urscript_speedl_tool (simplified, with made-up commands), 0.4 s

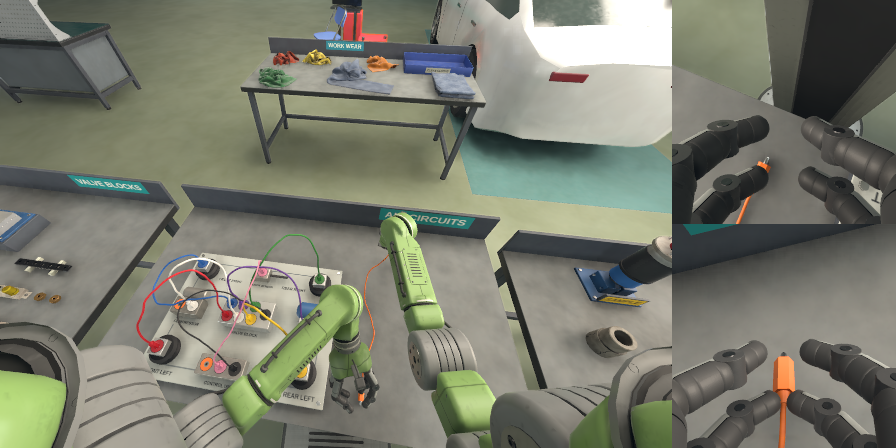R 208 742 502, 16 89 42, 93 0 -37, 20, tips 19 -18 147, 18 18 147, -18 9 146, -18 -10 147. L 46 707 43, 14 79 -59, -97 0 -24, 19, tips 18 18 147, 18 -17 146, -18 -18 147, -18 18 147. Base. Camera 840, 0 78 63, 100 0 0

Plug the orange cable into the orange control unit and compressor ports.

right: speedl(in_tool([0.024, 0.000, -0.048, 0.00, 0.00, 0.00]), a=5)
right: rq_move(215)
right: set_thumb([0.000, 0.000, 0.000])
right: set_index([0.000, 0.000, 0.000])
right: set_middle([0.000, 0.000, 0.000])
right: set_ring([0.000, 0.000, 0.000])
left: speedl(in_tool([0.033, 0.002, -0.042, 0.00, 0.00, 0.00]), a=5)
left: rq_move(217)
left: set_thumb([0.000, 0.000, 0.000])
left: set_index([0.000, 0.000, 0.000])
left: set_middle([0.000, 0.000, 0.000])
left: set_ring([0.000, 0.000, 0.000])
set_base([0.000, 0.000, 0.000])
